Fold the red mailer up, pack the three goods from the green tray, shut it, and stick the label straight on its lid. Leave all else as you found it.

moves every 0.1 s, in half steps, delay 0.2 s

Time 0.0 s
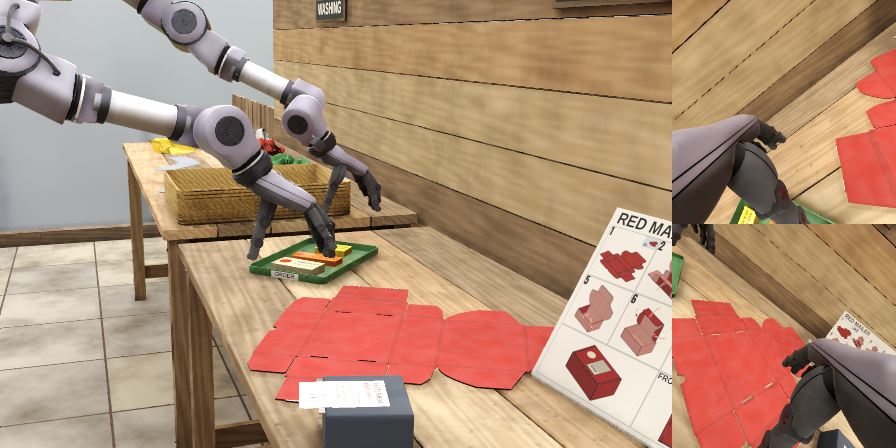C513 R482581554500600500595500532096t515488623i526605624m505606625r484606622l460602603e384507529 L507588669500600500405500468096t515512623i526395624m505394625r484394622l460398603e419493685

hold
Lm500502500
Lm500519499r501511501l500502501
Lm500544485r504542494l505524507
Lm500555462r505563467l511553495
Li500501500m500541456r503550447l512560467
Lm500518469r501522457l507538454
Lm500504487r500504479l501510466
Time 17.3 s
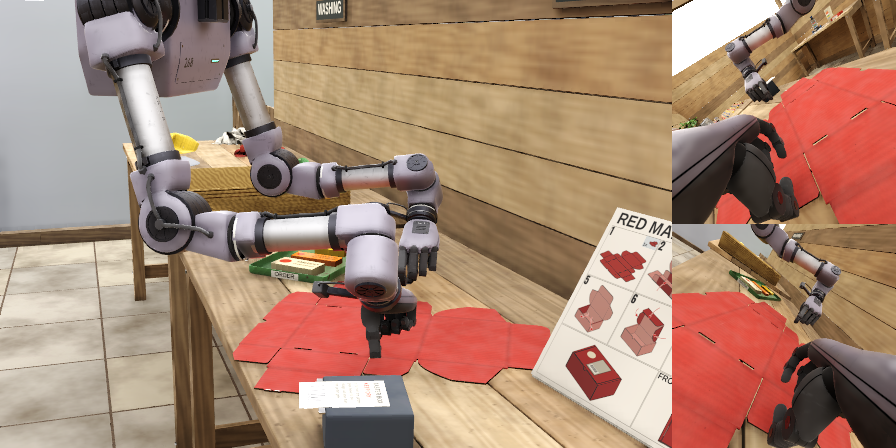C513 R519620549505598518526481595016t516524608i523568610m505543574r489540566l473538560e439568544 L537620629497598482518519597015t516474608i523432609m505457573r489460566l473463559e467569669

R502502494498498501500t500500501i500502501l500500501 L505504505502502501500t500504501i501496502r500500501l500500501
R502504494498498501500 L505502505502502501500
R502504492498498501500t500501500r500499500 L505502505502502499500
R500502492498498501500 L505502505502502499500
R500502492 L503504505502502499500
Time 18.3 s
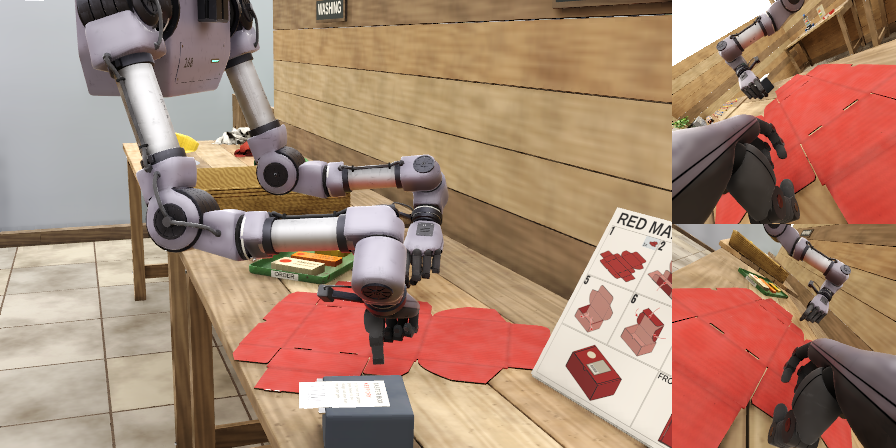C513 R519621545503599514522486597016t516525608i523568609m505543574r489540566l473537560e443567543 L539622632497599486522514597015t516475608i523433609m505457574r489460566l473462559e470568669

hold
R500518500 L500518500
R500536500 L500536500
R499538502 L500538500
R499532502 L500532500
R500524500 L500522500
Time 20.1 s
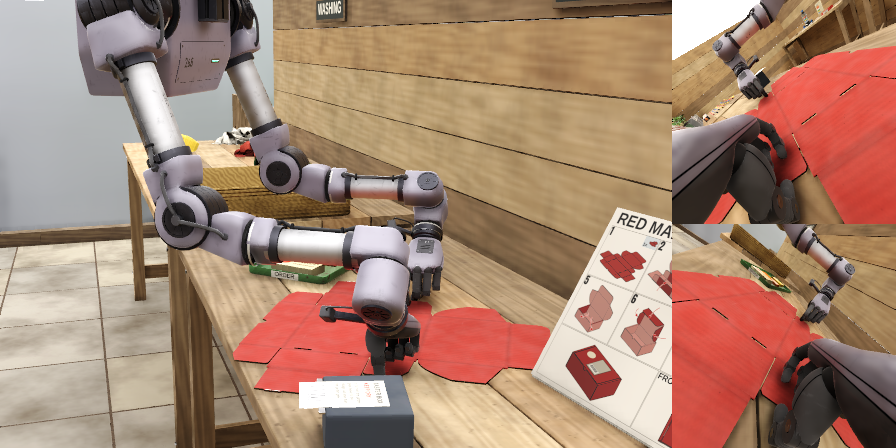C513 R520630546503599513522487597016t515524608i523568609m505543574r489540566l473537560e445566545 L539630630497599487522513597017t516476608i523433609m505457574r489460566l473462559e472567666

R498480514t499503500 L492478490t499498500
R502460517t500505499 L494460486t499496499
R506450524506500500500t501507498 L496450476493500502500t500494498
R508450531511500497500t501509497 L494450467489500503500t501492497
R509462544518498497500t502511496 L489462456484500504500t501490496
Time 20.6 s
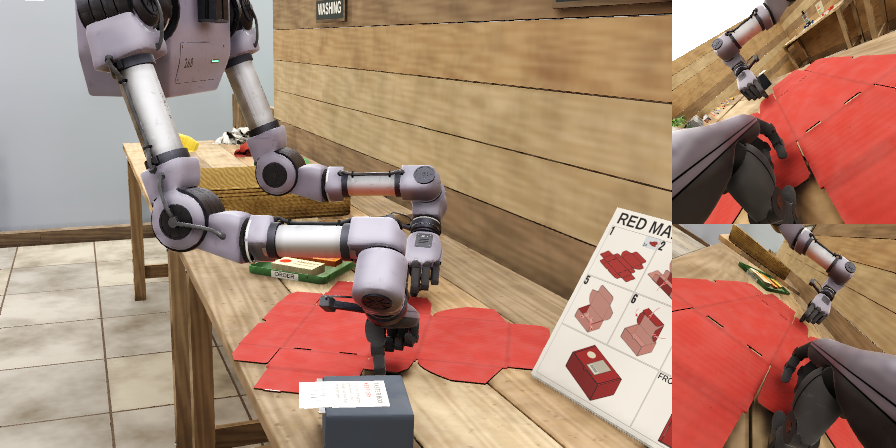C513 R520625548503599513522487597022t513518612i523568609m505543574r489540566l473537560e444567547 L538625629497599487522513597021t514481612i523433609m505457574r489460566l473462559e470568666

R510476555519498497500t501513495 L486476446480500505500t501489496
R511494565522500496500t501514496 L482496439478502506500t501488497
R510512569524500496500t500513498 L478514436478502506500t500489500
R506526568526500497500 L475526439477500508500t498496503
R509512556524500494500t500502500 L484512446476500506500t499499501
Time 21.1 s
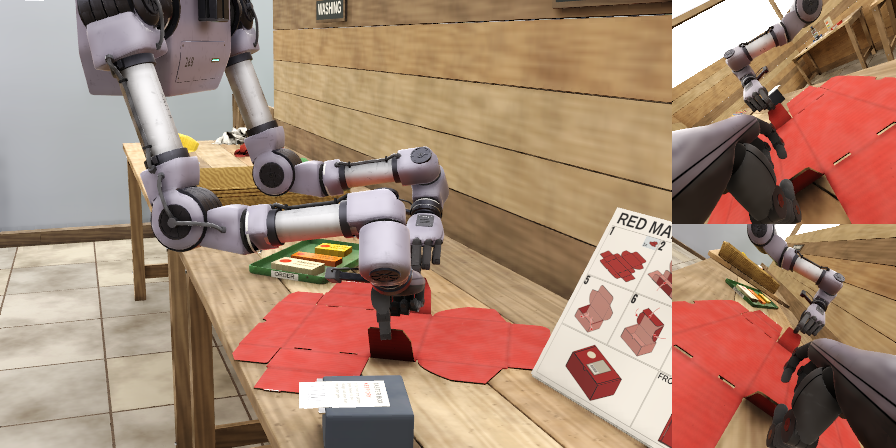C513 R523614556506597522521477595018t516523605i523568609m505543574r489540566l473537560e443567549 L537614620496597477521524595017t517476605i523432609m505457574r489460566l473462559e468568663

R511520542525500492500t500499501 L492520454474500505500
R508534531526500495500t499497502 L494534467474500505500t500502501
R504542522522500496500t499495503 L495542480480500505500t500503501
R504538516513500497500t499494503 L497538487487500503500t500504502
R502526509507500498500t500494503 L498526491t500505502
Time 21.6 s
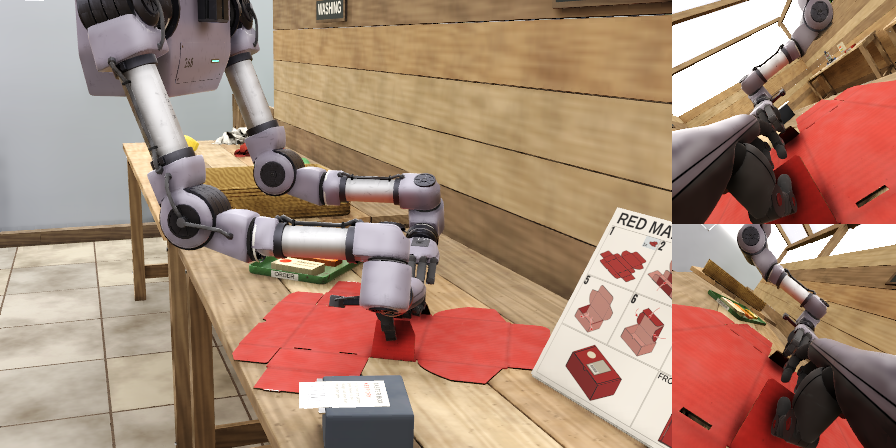C513 R526621573510588546520453586009t516532606i523568609m505543574r489540566l473537560e446567552 L533621604489588454519547586010t515469607i523432609m505456574r489460566l473462559e471567660

Rt500495502
R495504503498500499500t498494502 L494502498t498505501
R494486500498500501500t498493502 L495486503502500501500t497506501
R492450492491498502500t498493502 L497448510509500498500t498506501
R488416482484498504500 L497416520516500496500t499504501
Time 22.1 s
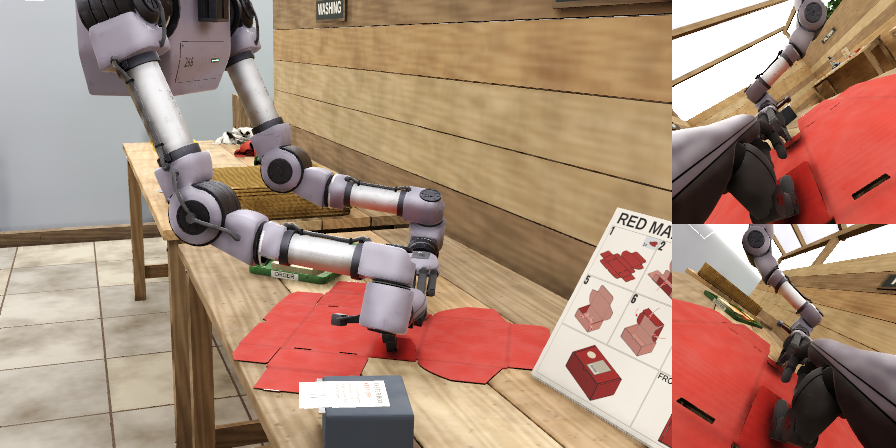C513 R527625575512585551519448583012t517529608i523568609m505543574r489540566l473537560e449566552 L533625602489586450519552584012t517471608i523432609m505457574r489460566l473462559e473566660

R469420469480500505500t500499500 L483420541520500495500t500501500
R446440456478500506500t501502499 L468440564524500496500t501498500
R421468455478500506500t501503498 L448468575521500498500
R408488458480500505500 L435490578519502497500
R396512469484500504500 L420512573518502497500
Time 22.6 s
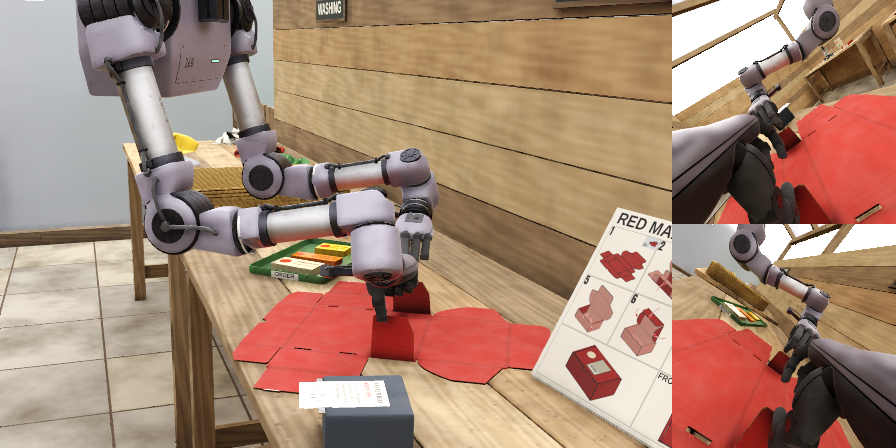C513 R520608568508593537520462590019t515522610i523568609m505543574r489540566l473537560e438570551 L529608611492593463520538590018t515477609i523432609m505457574r489460566l473462559e462570662

R394528479486500505500t500501500 L414528564515500498500
R395534484488500505500 L413534561515500498500
R397534484489498503500 L413534561513500497500
R397536484489498503500 L413538559513500499500
R400542487489500503500 L415542553511500499500
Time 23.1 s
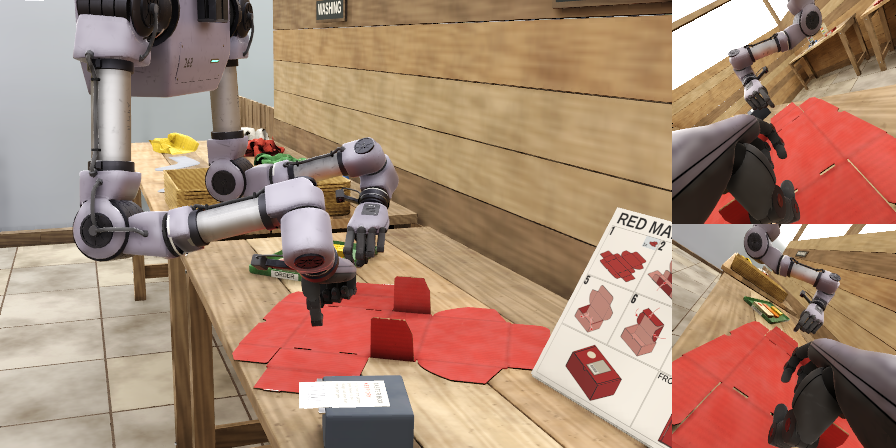C513 R492611559505597522522478595016t515525608i523568609m505543574r489540566l473537560e411571546 L508611630496597478521522595016t515475609i523432609m505457574r489460566l473462559e440573673

R417552494491500502500 L429552541507502498500
R434560498 L440562529504502499500
R462552502 L465552515
R484538500 L486538506
R498524501 L498524501
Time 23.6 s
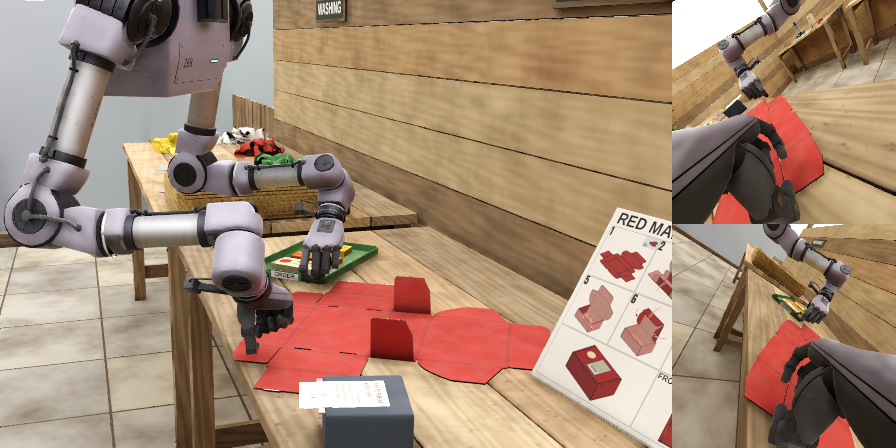C513 R469623557503599514522486597015t515525608i523568609m505543574r489540566l473537560e388566544 L489623643497599486522515596016t515475609i523432609m505457574r489460566l473462559e419570683

R500514500 L500514500
R500508500
hold
L499506498
Rt500498502
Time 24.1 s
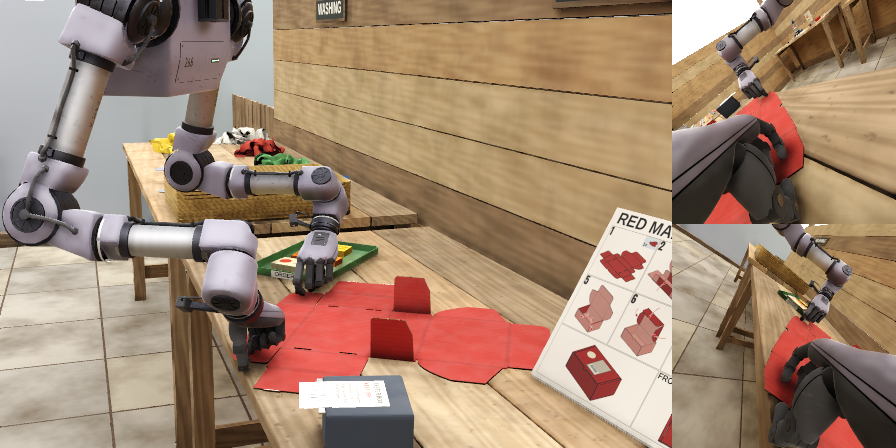C513 R466630557503599513521486597014t516526607i523568609m505543574r489540566l473537560e387566546 L485630644497599487522514597015t516475607i523432609m505457574r489460566l473462559e418570683

hold
R500504506t499498503 L498506491
R503504513 L496506484t499501502
R503504518t499498503 L495506482
R503504519 L494504484
R500502515 L495502488t499499502
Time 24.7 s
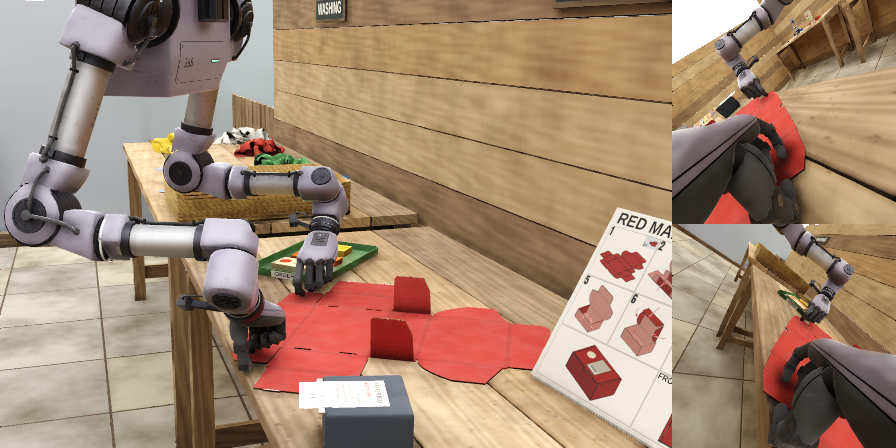C513 R466630558503599513522487597016t516525608i523568609m505543574r489540566l473537560e387567547 L485630643497599487522513597017t516476607i523432609m505457574r489460566l473462559e418570681

R501496511t499502501 L494496490
R501480513t499503500 L495478488
R502462515t500505499 L496460484t500495499
R505450520506500500500t500508497 L496450476493500502500t500493498
R509450529511500499500t501510496 L494452467489500503500t501491497
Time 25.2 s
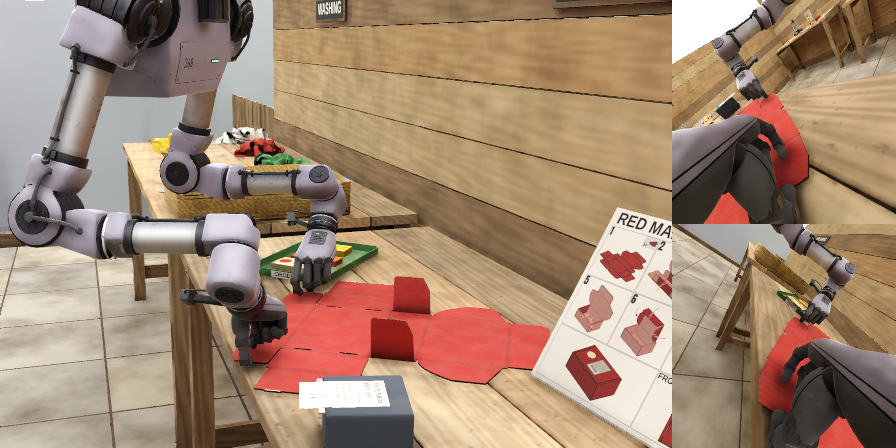C513 R466629560503599513522487597021t515519611i523568609m505543574r489540566l473537560e387567550 L485629641497599487522513597020t515479611i523432609m505457574r489460566l473462559e416570678

R511462542516500496500t501512495 L493462457484500504500t501489496
R512474553520500495500t501514495 L490474447480500505500t501487495
R512494561524500496500t501515495 L486494438478500506500t501485495
R512512563524500496500 L483512435477500508500t500488499
R510522563524500496500t499504502 L481522435475500508500t498495503
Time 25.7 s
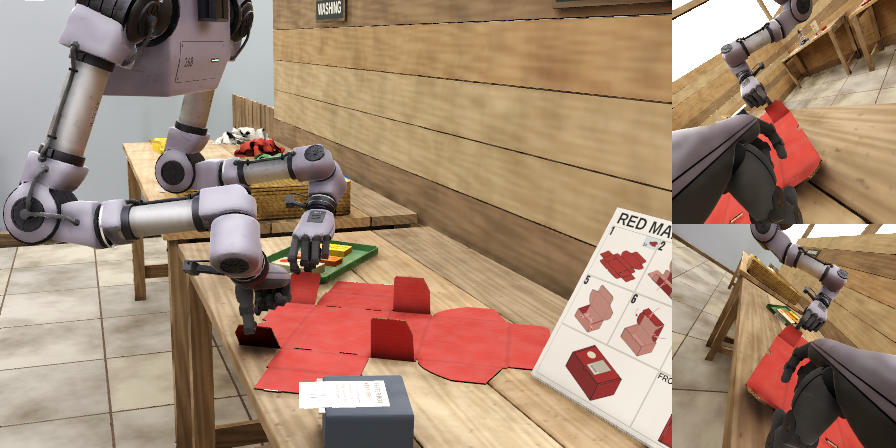C513 R468615567506598521521479595020t516521606i523568609m505543574r489540566l473537560e386567551 L483615634496598479521521595021t516480607i523432609m505457574r489460566l473462559e414569674

R510508553524500496500t499501501 L485512440474500505500t499500503
R511518542524500494500t499499501 L494520455476500506500t499502502
R509532536527500493500t500497502 L495534465476500506500t500503501
R506540524522500496500t500496503 L494540478478500504500t500504501
R504540516515500498500t500495503 L496540484485500502500t500504501
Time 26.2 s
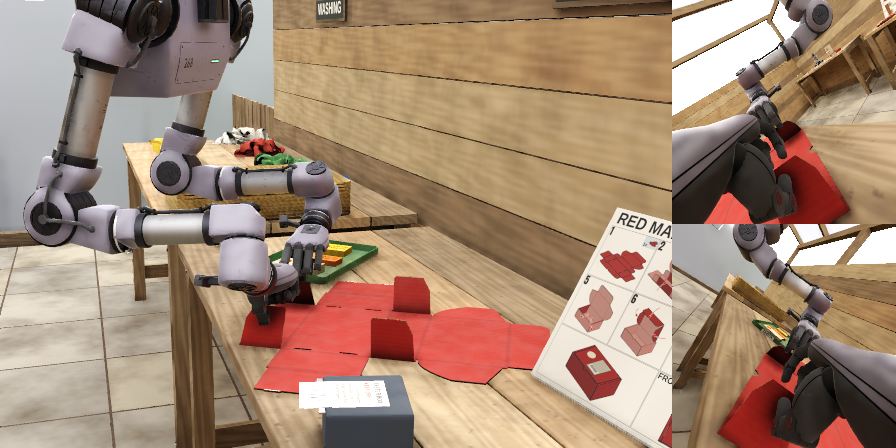C513 R471618582509592539520460589009t515532605i523568609m505543574r489540566l473537560e390569561 L480618619491592461520540589010t515469607i523432609m505457574r489460566l473462559e415569667

R502528509507500498500t500495503 L498528493492500500500t500504501
Rt500495502 L499512496t500504501
R498506501500500500500 L497506497499500502500t499506502
R498492501499500502500t499493502 L498492499502500501500
R497456495493500502500 L500458506506500500500t499507502
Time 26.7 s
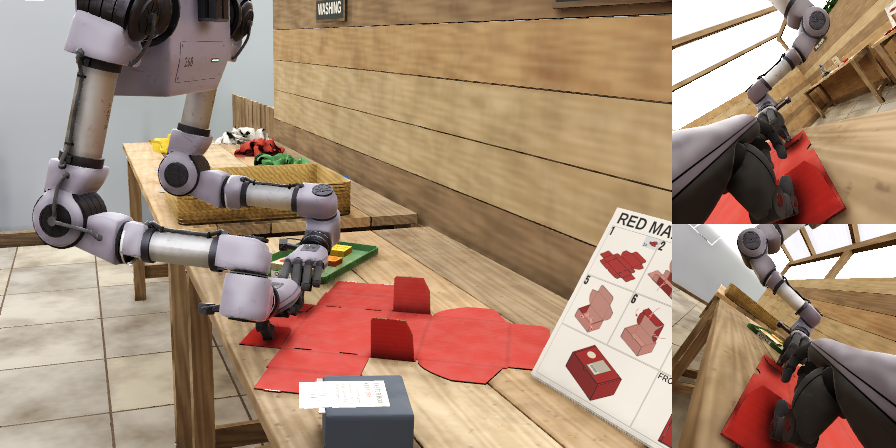C513 R473625587512585551519448583012t516529608i523568609m505543574r489540566l473537560e393570560 L479625614489585449519552583012t516471607i523432609m505457574r489460566l473462559e417570669

R498422485487500503500t499495501 L505422514513500497500t499505501
R502420461480500505500 L518418532520500495500
R509432438476500506500t500502499 L534432549524500496500t500499500
R518458418476500506500 L552458568524500496500t501497499
R523486407480498505500 L562486577522500496500
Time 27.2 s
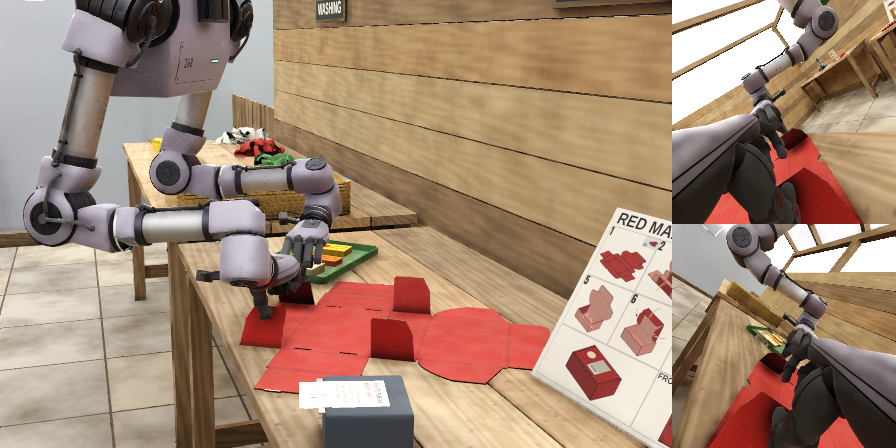C513 R472612583509590541520457588019t515522610i523568609m505543574r489540566l473537560e389569559 L480612618491590458520543588019t515478609i523432609m505457574r489460566l473462559e414569666

R525510401484498504500t500502499 L565510580518502497500
R528526398487500503500 L568526579514500495500t500499500
R528534398487502503500 L570532579511500497500
R527534402487500503500 L568532579511500497500
R528536400487500503500 L570536579513500497500
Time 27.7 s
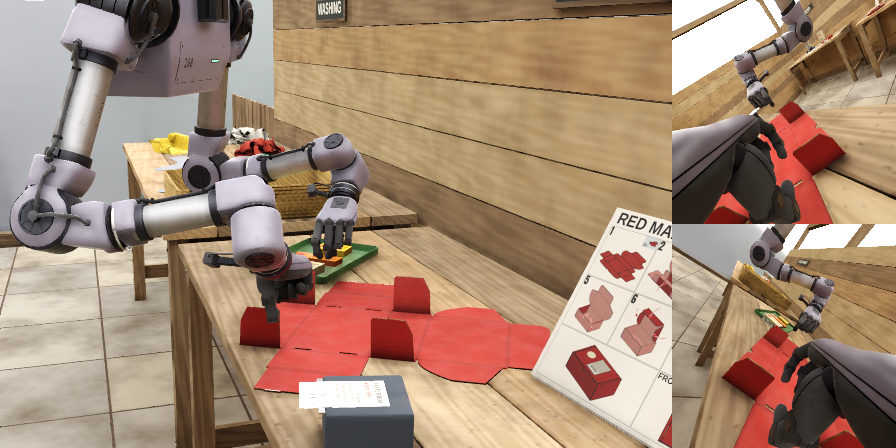C513 R478610556505597525521475594016t515525608i523568609m505543574r489540566l473537560e395565534 L497610639495597476521525595016t516476608i523432609m505457574r489460566l473462559e429571687

R528538406489500503500 L565540574511500497500
R525552426491500502500 L554552554509500496500
R520564451494500500500 L539562538
R511556474 L522556518
R507538491 L509540507
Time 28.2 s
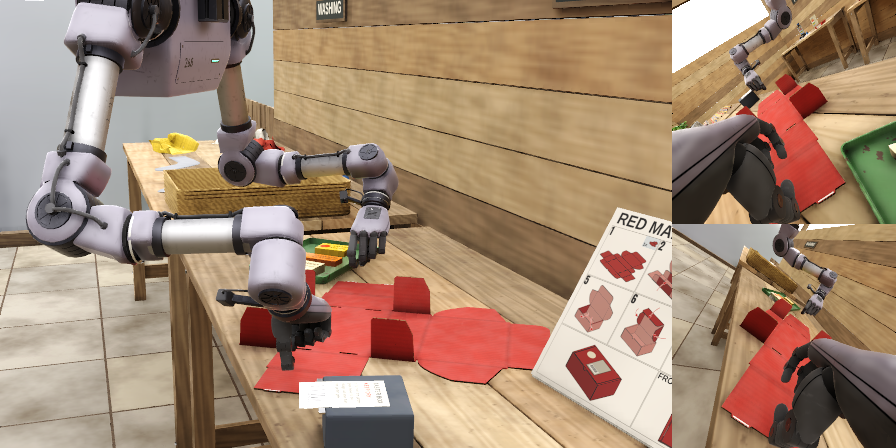C513 R486620531503599515522484596016t515525608i523568609m505543574r489540566l473537560e407563523 L514621659496599485522515596016t516475609i523432609m505457574r489460566l473462559e446568701

R501524498 L500524500
R500514500 L498514499
R500508500
Rt500499501 L499506498
hold
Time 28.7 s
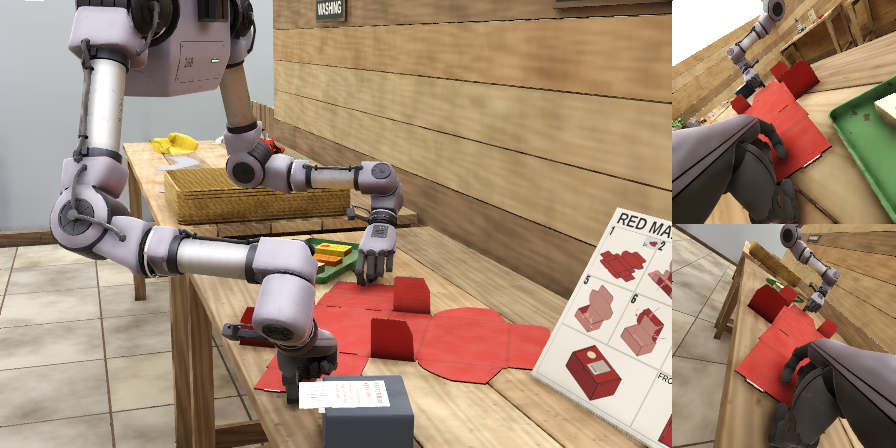C513 R487630528503599514522486597015t515525608i523568609m505543574r489540566l473537560e413565526 L517630661497599486522514597015t516475608i523432609m505457574r489460566l473462559e450569698

Rt499498502
R499504504 Lt499502502
R500504508t499498503 L496504493t498502502
R500504515 L494504486
R503504519 L493506479t498501502
R502506521t499499502 L493504481t499501502
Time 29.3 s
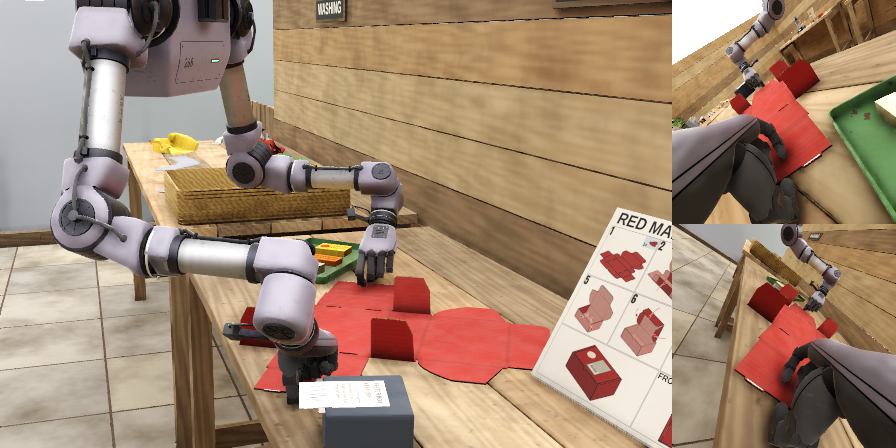C513 R488630528503599513522487597016t516525607i523568609m505543574r489540566l473537560e413565526 L518630661497599487522513597016t516475607i523432609m505457574r489460566l473462559e450569697

R500502516 L493502488
R498498514t498502501 L494496490t499499502
R499482512504500499500 L494480490
R501462513t499505499 L494462490496500501500t500496500
R503450518509500498500t500507497 L496452484491500504500t501494498
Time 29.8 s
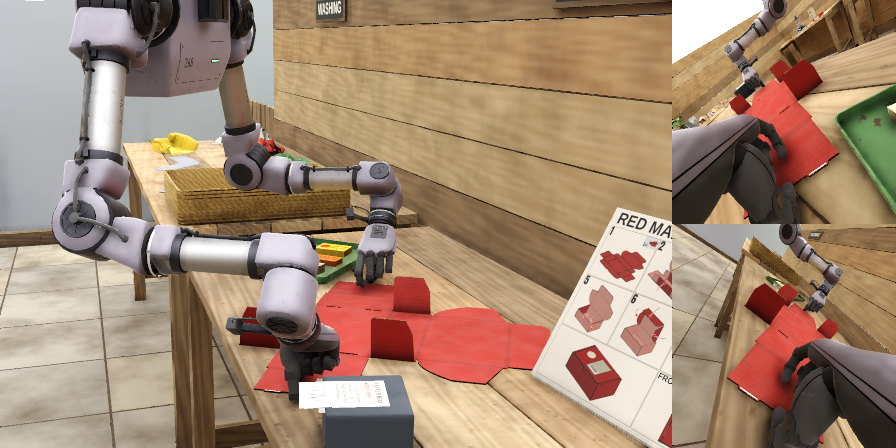C513 R488629530503599512522487597020t515521610i523568609m505543574r489540566l473537560e412566528 L517629658497599487522513597019t515479610i523432609m505457574r489460566l473462559e449570695

R505450526516500496500t501509497 L494448476486500505500t501492497
R507452535520500495500t502510496 L493450465482500503500t501490496
R507460541520500495500t502512496 L490460460480500505500t501488495
R508472539518498497500t502513496 L490472462482500505500t501487495
R504486530515498498500t502512496 L490486470484500504500t501487496
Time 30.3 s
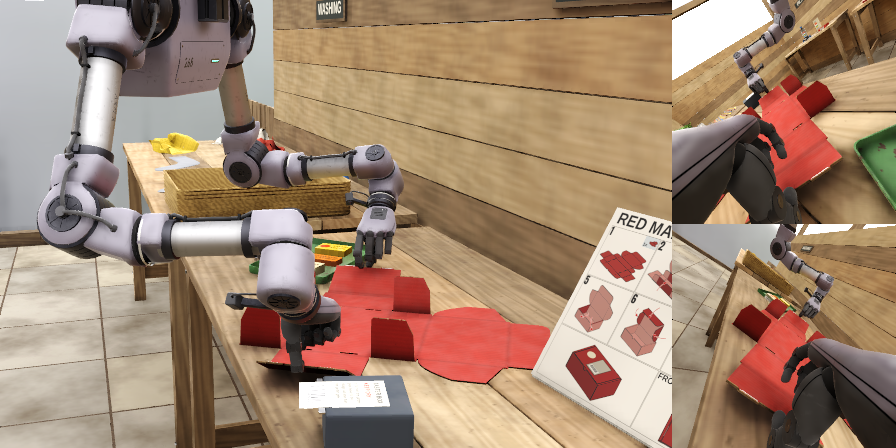C513 R489617534505598520522479595022t514519610i523568609m505543574r489540566l473537560e409563523 L516617654496598480521520596023t515482611i523432609m505457574r489460566l473462559e448569700

R499496512515500500500t501508499 L494496490487500503500
R492502490515500498500 L498502514486500505500t500496500
R488512461518500497500t500500502 L506512539482502505500t500499501
R486524444520500495500t500495503 L512524555480500505500t499505503
R490544452514500495500t499493503 L513544549485498502500t499506503
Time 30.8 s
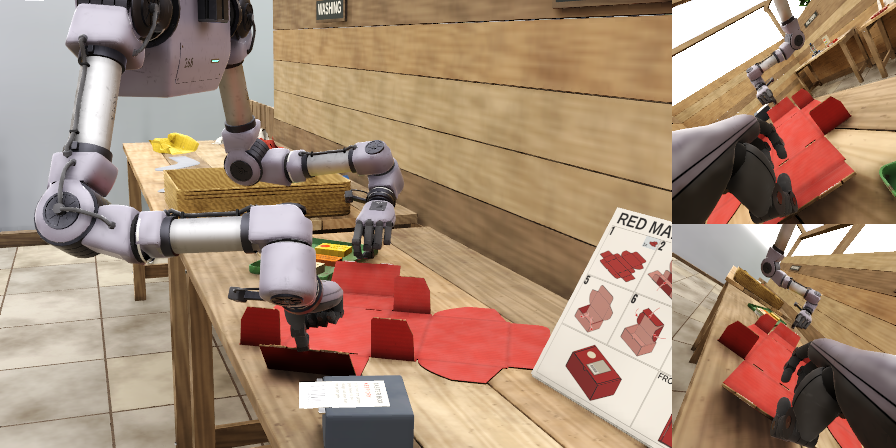C513 R490613539507594533520466592009t516532605i523568609m505543574r489540566l473537560e409562521 L515613650493594467520534592009t516468605i523432609m505457574r489460566l473462559e448568703

R494562469507500498500 L508562531t500506502
R495560488 L503560513498500501500t500503501
R500544500t500499500 L500544500
R501522502 L499522498
R499508502 L498508499
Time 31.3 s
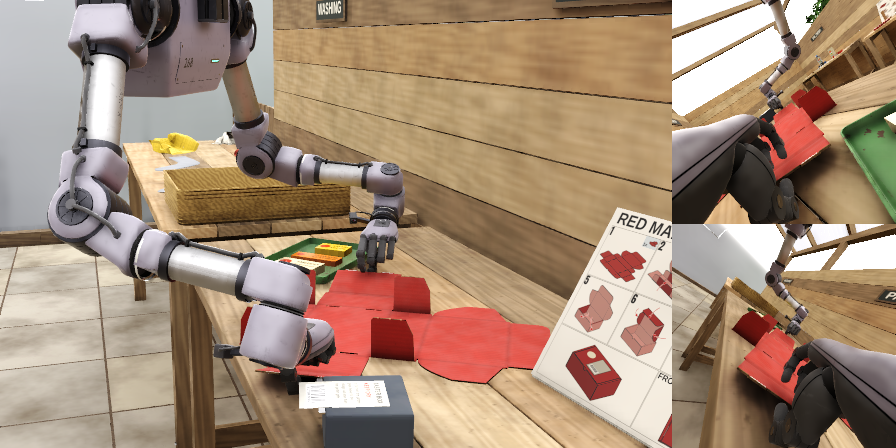C513 R488625529510590543519456587015t515526608i523568609m505543574r489540566l473537560e416561518 L517625660490590457519544588015t515474608i523432609m505457574r489460566l473462559e455565706

R498506501
Lt500502501
R499504504t500498501 L497504497
R502504515 L494504486t500503501
R505504528t499498501 L491504473t500503501
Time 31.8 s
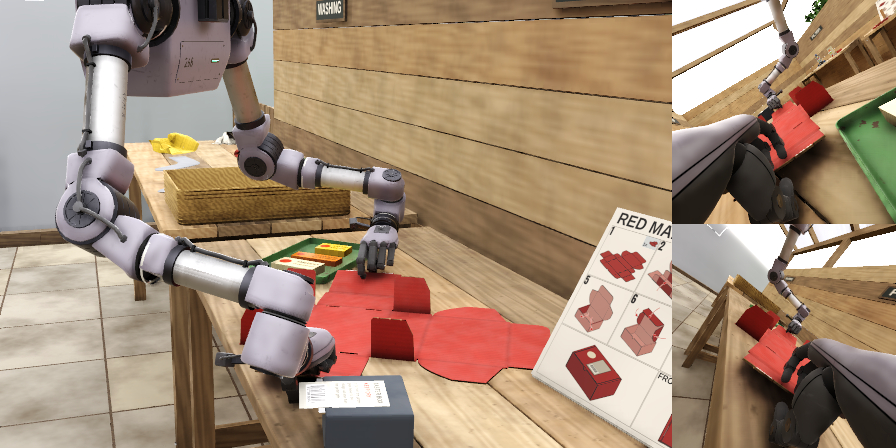C513 R488627529510590542519457588014t516526608i523568609m505543574r489540566l473537560e417561520 L517627660491590458519543588014t515473608i523432609m505457574r489460566l473462559e455565705

R504502532t499499500 L491502473
R501496525 L492496477
R500474521 L491476481
R503452518t501500500 L493452481t500499500
R505442520t501501500 L495440480
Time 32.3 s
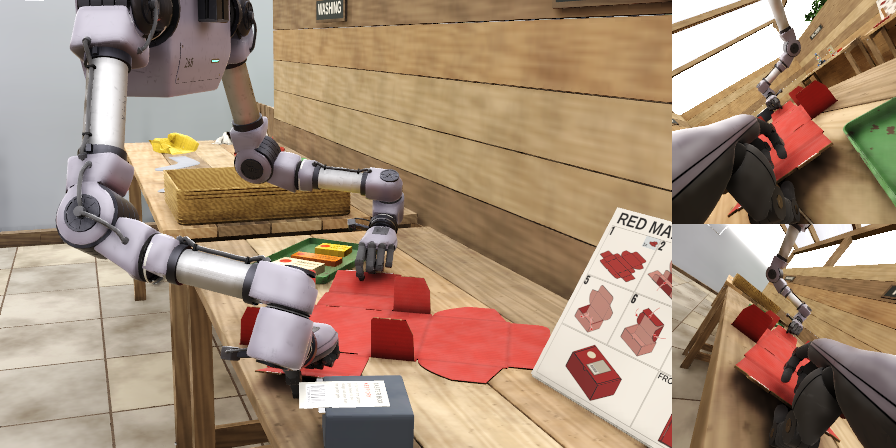C513 R489627534510590542519457588017t515524608i523568609m505543574r489540566l473537560e416563522 L516627655491590458519543588017t515477609i523432609m505457574r489460566l473462559e453567702

R507438527 L495438474
R507442533 L492442469t500498499
R508442538 L492444461
R511448544 L492448454
R511454551t500502499 L489454449t500498499
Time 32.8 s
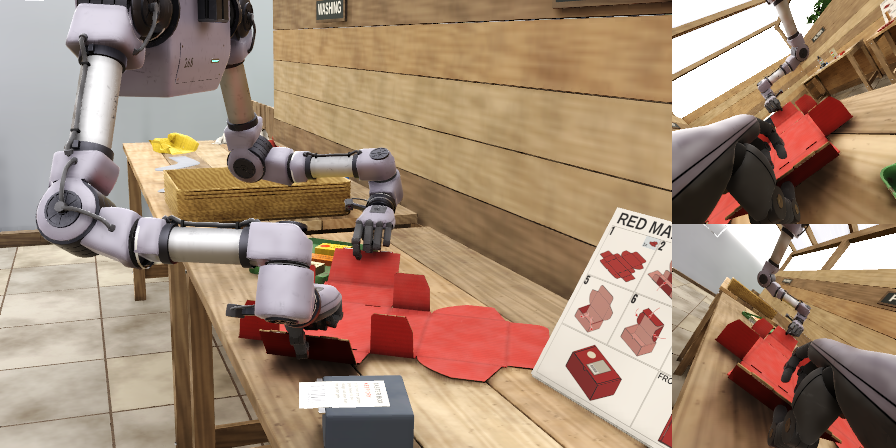C513 R490613540510590542519457588017t515524609i523568609m505543574r489540566l473537560e410561520 L514613649490590458519543588017t515477609i523432609m505457574r489460566l473462559e449567705

R512462555 L488462447
R511466557t500503499 L486466444
R512474553 L488472447t501497500
R511482544 L490480454
R506490524t500504499 L495492474
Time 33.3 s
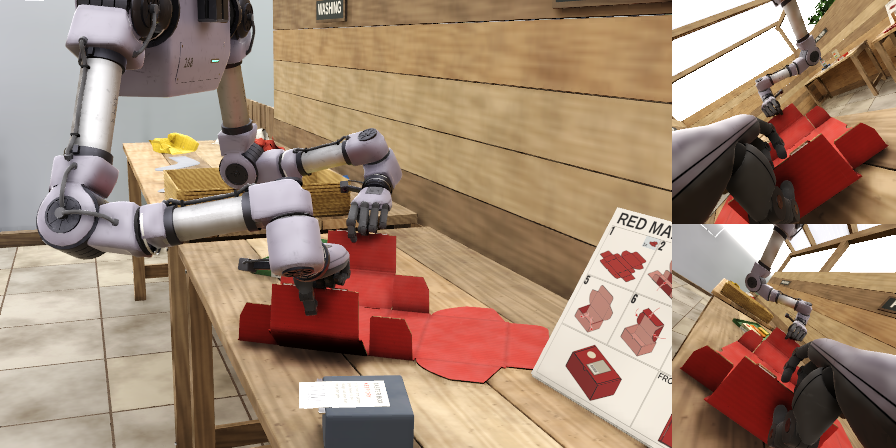C513 R493600554510590542519457588017t515523609i523568609m505544574r489540566l473537560e408564526 L511600635490590457519544588017t515476608i523432609m505456575r489460566l473462559e446570695

Rt500505499 L500498494t501495499
R496498478 L505498520m500501499
R490494454 L510494546t500495498
R486486436 L514486564500500500500
R484478429498500501500 L516478571502500499500
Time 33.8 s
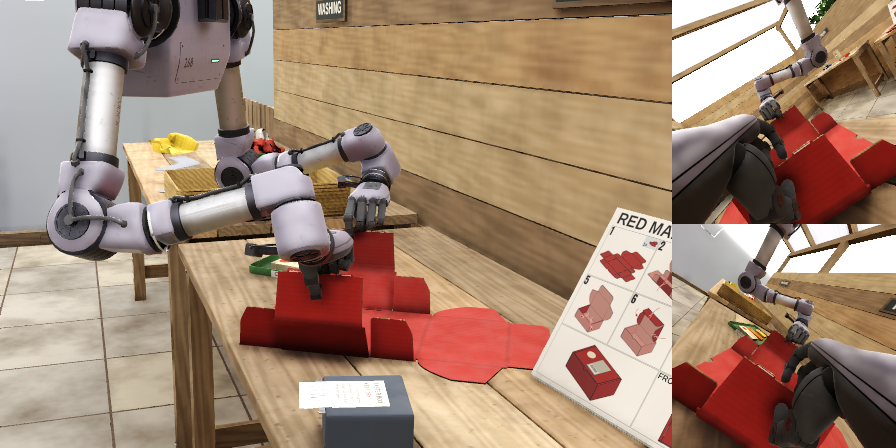C513 R494597559510590542519456588015t515526608i523568609m505544574r489540566l473537560e409566529 L510597631490590457519544588015t516474609i523432609m505456574r489460566l473462559e445571690

R485472440496500501500t501500500 L515474560504500499500
R491472458496500501500t500498500 L509472542504500499500t500502501
R496482478 L504482522
R498494493 L502494509t500503501
hold
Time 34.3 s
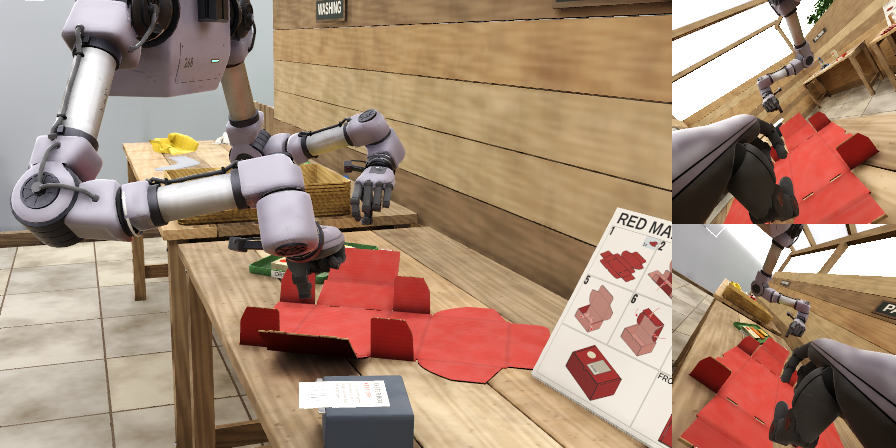C513 R491591543509591540520459589014t516527608i523568609m505543574r489540566l473537560e405554510 L514591646491591460520541589013t516472607i523432609m505457574r489460566l473462559e450563712

hold
hold
Lt500502504i500496506m500500505r500500501
Rt500499500 Lt499512512i501484514m500497521r500502513l501502505
Lt499525515i502471515m500475542r500493537l500500526
Lt500531510i502472508m500451543r497456553l496475546
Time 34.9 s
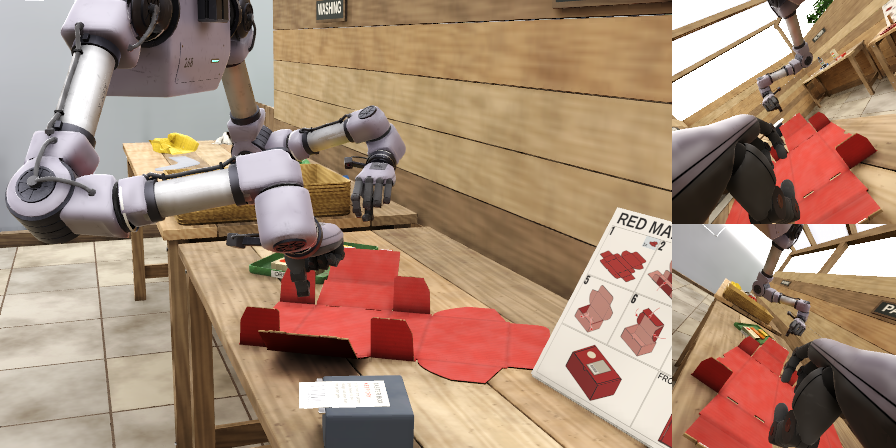C513 R491590542509591540520459589015t515526608i523568609m505543574r489540566l473537560e405553509 L514590647491591460520541589017t516476609i523431611m505457575r489460566l473462559e451562714

Lt501524503i502480500m500443527r495439541l489444540
Lm500466510r496449517l488441518
Lt500505499m500481501r498476501
Lr499487498l496484494
Li500499500m500495499l498492496
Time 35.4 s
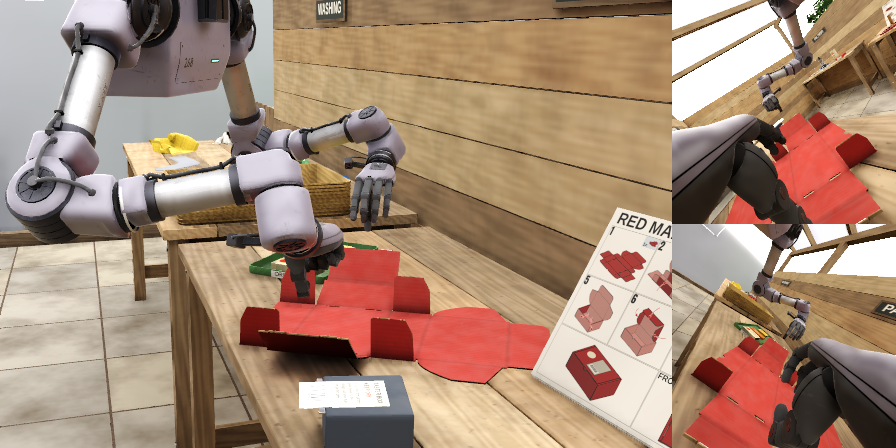C513 R491590542509591540520459589016t515525608i523568609m505543574r489540566l473537560e405553509 L514590647491591460520541589096t515510624i526396624m505401626r485407624l464415610e451562714

Rt500498503i500503505m500500503
Rt500490512i501514514m500501519r500499511l500499504
Rt499476516i502528515m500520540r500508536l501499523
Rt500471512i503532509m500554546r497542553l496522545
Rt500474503i502519502m500554530r496559543l490552542
